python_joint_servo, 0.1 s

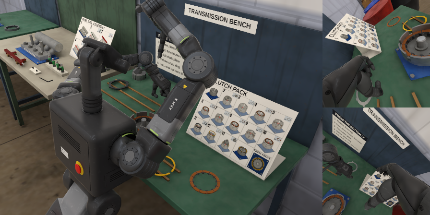R joints 138 6 -78 74 -88 104 -110, 435 49 1272, 0 0 -100, 100 0 0, 96, tips 15 -12 123, 21 106 124, 4 106 125, -13 107 122, -28 104 102. L joints 92 50 -79 93 111 -69 -37, 502 167 958, -1 0 -100, -21 98 0, 21, tips 16 -23 107, 16 -74 108, 6 -43 74, -10 -40 66, -21 -39 59. Torso joints 237. Base. Camera -355 -711 1713, 59 60 -55, 72 -69 2
right.servo_j([2.406, 0.100, -1.361, 1.300, -1.532, 1.810, -1.927])
right.gripper.move(0.096)
right.move_thumb(0.015, -0.012, 0.123)
right.move_index(0.021, 0.106, 0.124)
right.move_middle(0.004, 0.106, 0.125)
right.move_ring(-0.013, 0.107, 0.122)
right.move_little(-0.028, 0.104, 0.102)
left.servo_j([1.613, 0.867, -1.370, 1.626, 1.929, -1.212, -0.646])
left.gripper.move(0.021)
left.move_thumb(0.016, -0.023, 0.107)
left.move_index(0.016, -0.074, 0.108)
left.move_middle(0.006, -0.043, 0.074)
left.move_ring(-0.010, -0.040, 0.066)
left.move_little(-0.021, -0.039, 0.059)
torso.move(0.237)
base.move(0.000, 0.000, 0.000)

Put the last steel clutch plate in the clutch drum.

right.servo_j([2.408, 0.100, -1.360, 1.299, -1.531, 1.811, -1.927])
left.servo_j([1.597, 0.825, -1.395, 1.460, 1.898, -1.168, -0.672])
left.gripper.move(0.020)
left.move_thumb(0.017, -0.023, 0.106)
left.move_index(0.017, -0.068, 0.107)
left.move_middle(0.006, -0.044, 0.074)
left.move_ring(-0.011, -0.040, 0.066)
left.move_little(-0.022, -0.039, 0.059)
